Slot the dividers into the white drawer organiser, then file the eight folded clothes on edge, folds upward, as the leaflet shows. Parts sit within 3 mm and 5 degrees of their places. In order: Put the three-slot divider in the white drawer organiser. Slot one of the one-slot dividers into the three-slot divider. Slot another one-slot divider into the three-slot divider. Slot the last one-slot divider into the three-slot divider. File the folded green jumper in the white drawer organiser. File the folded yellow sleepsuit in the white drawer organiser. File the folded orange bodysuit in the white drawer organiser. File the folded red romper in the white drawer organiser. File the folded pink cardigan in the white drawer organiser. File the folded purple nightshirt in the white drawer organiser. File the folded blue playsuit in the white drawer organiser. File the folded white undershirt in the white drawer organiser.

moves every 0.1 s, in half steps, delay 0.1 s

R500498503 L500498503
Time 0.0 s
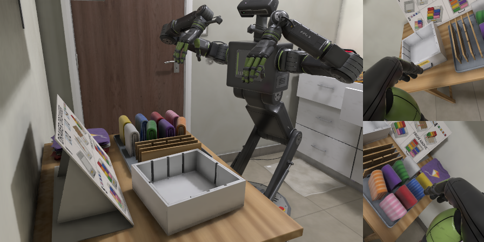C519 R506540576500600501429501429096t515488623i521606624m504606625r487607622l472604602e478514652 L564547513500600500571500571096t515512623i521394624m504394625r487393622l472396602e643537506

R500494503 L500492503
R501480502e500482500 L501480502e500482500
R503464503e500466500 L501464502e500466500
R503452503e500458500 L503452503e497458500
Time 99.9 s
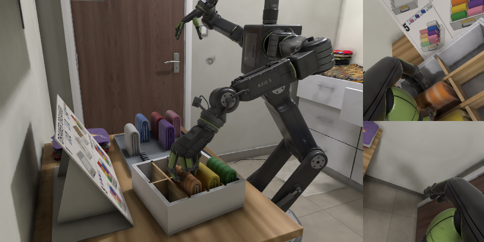C519 R505518627501600500400501491096t515488623i521606624m504606625r487607622l472604602e537496702 L501596419500600500587500550026t515474624i524434625m507434625r490457556l478458551e590522454

Lt500501500i500499500m500499500
Lt500503500i500497500m500497500
Lt500505500i500495500m500495500
L501498502501500502500t500508500i500491500m500491500r500502504l501501504
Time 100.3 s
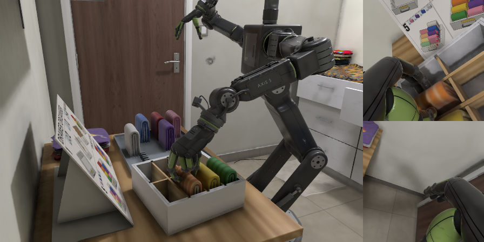C519 R504518627501600500400501491096t515488623i521606624m504606625r487607622l472604602e537496702 L501596419500600500587500550033t515478624i524431625m507430625r490457556l478458551e590522454

Lt500506500i500493500m500493500r500501504l500501503
Lt500503500r500502507l501502506
Lr500500504l500500503
Lr500500503l500500503
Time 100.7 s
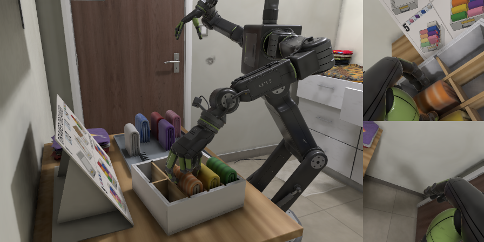C519 R504518627501600500400501491096t515488623i521606624m504606625r487607622l472604602e537496702 L501596419499600500587500550045t515483624i524424625m507423625r490459562l478460557e590522454

L503490503r500500502l500500502
L501460507r500500502
L497426515
L493416541500502500500r500501501l501500501
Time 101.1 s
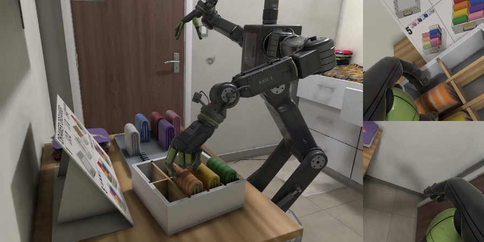C519 R504518627501600500400501491096t515488623i521606624m504606625r487607622l472604602e537496702 L500588420499600500586501550045t515483624i524424625m507423625r490459565l478460559e593521454

L488424566r500501501
L480450588500502500500
L476476602500504500500r500500501
L476494607l500501500
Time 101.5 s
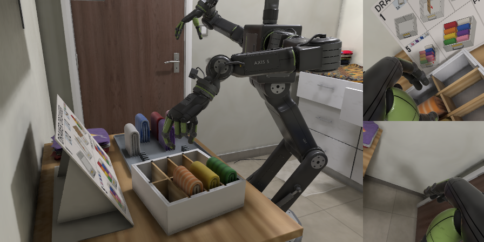C519 R505518627501600500400501491096t515488623i521606624m504606625r487607622l472604602e537496702 L496577438499600500587501548045t515483624i524424625m507423625r490460566l479460559e594521454

L476500607502504499500
L477502609
Re500500500 L479502610500504500500e456488504
L476500610
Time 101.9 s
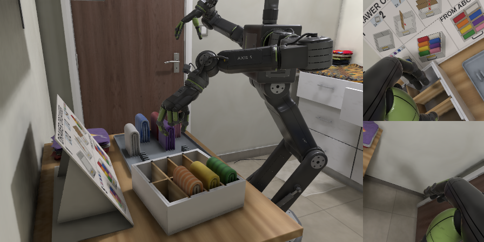C519 R504518627501600500400501491096t515488623i521606624m504606625r487607622l472604602e537496701 L491578462500600500589500546045t515483624i524424625m507423625r490460566l479461559e587520454

L474500609500502500500
L477504609502504499500
L477502609500504500500
L479504608e420490524
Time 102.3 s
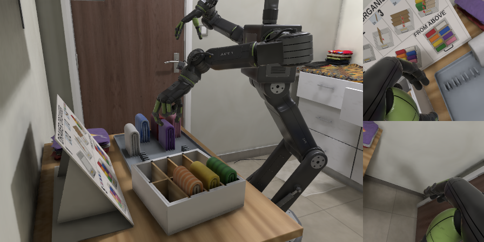C519 R504518627501600500400501491096t515488623i521606624m504606625r487607622l472604602e537496701 L485579485500600500590500544045t515483624i524424625m507423625r490460566l479461559e573517457

L477502606500504500500e420486529
L477502606e416488535
L477502606500502500500e416494540
L474500609501504502500e415492549
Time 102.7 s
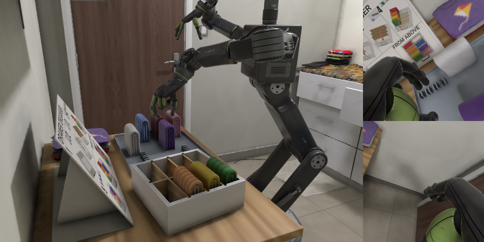C519 R505517627500600500400500491096t515488623i521606624m504606625r487607622l472604602e537495702 L479579509499600500590501543045t515483624i524424625m507423625r490460566l479461559e554515464

L477506606e416498559
L477500606500502500500e420500563
L477502606500504500500e424500571
L478506600500504500500
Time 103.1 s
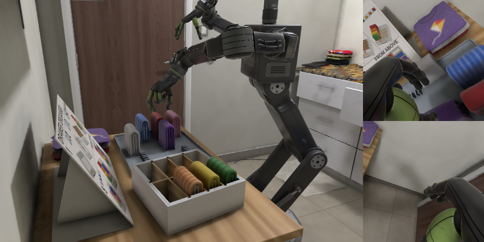C519 R504518627501600500400501491096t515488623i521606624m504606625r487607622l472604602e537496701 L474581533499600500592500540045t515483624i524424625m507423625r490460566l479461559e536515478

L480510591
L486516570500502500500
L491520547
L497514524501502502500
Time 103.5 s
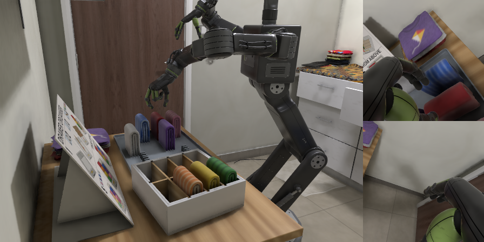C519 R504518628501600500400501491096t515488623i521606624m504606625r487607622l472604602e537496701 L470585549500600499592500539045t515483624i524424625m507423625r490460566l479461559e526517491

hold
hold
hold
hold
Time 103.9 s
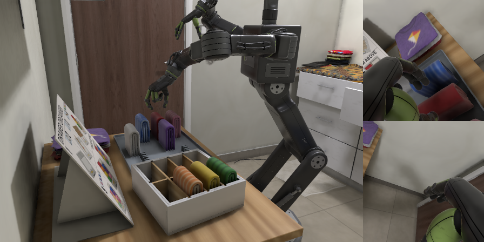C519 R504518628501600500400501491096t515488623i521606624m504606625r487607622l472604602e537496701 L470585550499600500592500538045t515483624i524424625m507423625r490460566l479461559e526518492

hold
L502498496
hold
L502498496
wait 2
